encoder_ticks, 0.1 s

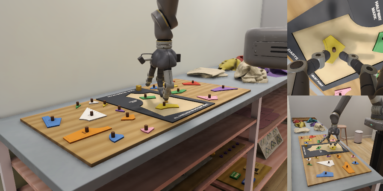R joints -26 42 -23 116 26 30 -7, 545 50 69, 4 -1 -100, 93 -38 4, 21, tips 0 -24 176, 30 124 158, 0 21 178, -30 124 158. Torso joints 809. Base. Camera -153 670 315, 77 -58 -26, -60 -80 -3
1753,2531,1788,3365,2347,2388,1965,21,0,-24,176,30,124,158,0,21,178,-30,124,158,809,0,0,2048

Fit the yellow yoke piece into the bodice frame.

1760,2538,1796,3363,2353,2379,1961,22,0,-23,176,30,125,157,0,21,179,-30,125,157,809,0,0,2048
